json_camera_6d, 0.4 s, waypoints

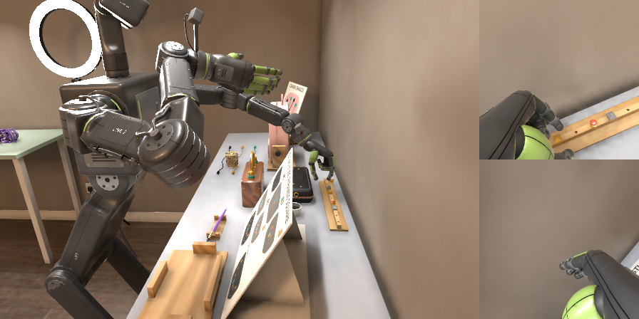R 46 -238 821, 56 -30 77, 78 50 -37, 96, tips 15 -12 123, 21 106 124, 4 106 125, -13 107 122, -28 104 102. L 298 62 1168, 0 100 -1, -99 1 13, 16, tips 15 -25 124, 15 -68 125, 6 -43 74, -10 -40 66, -21 -39 59. Base. Camera 577, -5 -94 -35
{"right": {"position": [0.046, -0.238, 0.821], "rotation": [0.275, -0.809, -0.519, 0.779, 0.504, -0.373], "gripper": 0.096, "thumb": [0.015, -0.012, 0.123], "index": [0.021, 0.106, 0.124], "middle": [0.004, 0.106, 0.125], "ring": [-0.013, 0.107, 0.122], "little": [-0.028, 0.104, 0.102]}, "left": {"position": [0.298, 0.062, 1.168], "rotation": [-0.129, -0.012, -0.992, -0.992, 0.007, 0.129], "gripper": 0.016, "thumb": [0.015, -0.025, 0.124], "index": [0.015, -0.068, 0.125], "middle": [0.006, -0.043, 0.074], "ring": [-0.010, -0.040, 0.066], "little": [-0.021, -0.039, 0.059]}, "base": [0.000, 0.000, 0.000]}

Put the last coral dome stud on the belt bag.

{"right": {"position": [0.047, -0.237, 0.820], "rotation": [0.274, -0.809, -0.520, 0.780, 0.503, -0.372], "gripper": 0.096, "thumb": [0.015, -0.012, 0.123], "index": [0.021, 0.106, 0.124], "middle": [0.004, 0.106, 0.125], "ring": [-0.013, 0.107, 0.122], "little": [-0.028, 0.104, 0.102]}, "left": {"position": [0.323, 0.102, 1.136], "rotation": [-0.133, -0.037, -0.990, -0.991, 0.014, 0.133], "gripper": 0.016, "thumb": [0.015, -0.025, 0.125], "index": [0.015, -0.069, 0.125], "middle": [0.006, -0.043, 0.074], "ring": [-0.010, -0.040, 0.066], "little": [-0.021, -0.040, 0.060]}, "base": [0.000, 0.000, 0.000]}
